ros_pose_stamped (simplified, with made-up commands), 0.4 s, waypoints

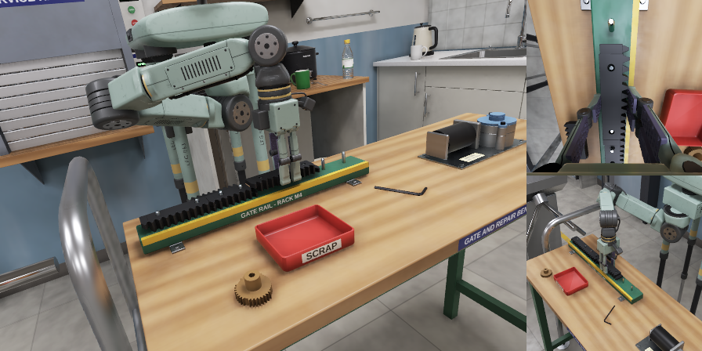R 600 -35 923, 0 0 -100, 100 0 0, 38. Camera 1163 -331 1174, -85 37 -37, 45 88 -13
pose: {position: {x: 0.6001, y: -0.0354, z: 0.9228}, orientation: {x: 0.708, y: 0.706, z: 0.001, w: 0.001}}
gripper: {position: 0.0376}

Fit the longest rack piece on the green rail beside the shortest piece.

pose: {position: {x: 0.6001, y: -0.0367, z: 0.9138}, orientation: {x: 0.708, y: 0.706, z: 0.001, w: 0.000}}
gripper: {position: 0.0249}
